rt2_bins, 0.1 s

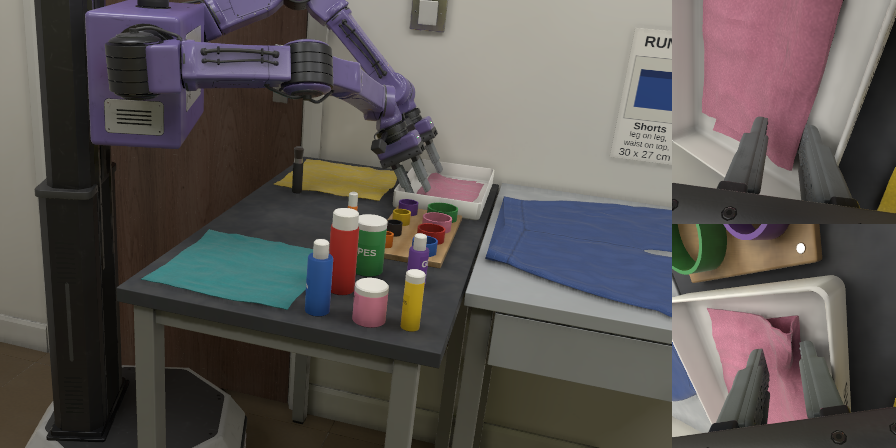R 621 37 33, 48 -15 -87, -82 27 -50, 29. L 675 202 32, 48 -16 -86, -82 28 -50, 30. Base. Camera 356 -1542 517, 5 94 -34, 100 -3 7

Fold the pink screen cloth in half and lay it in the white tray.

0 124 129 136 128 128 128 156 124 129 137 128 128 128 155 128 128 128
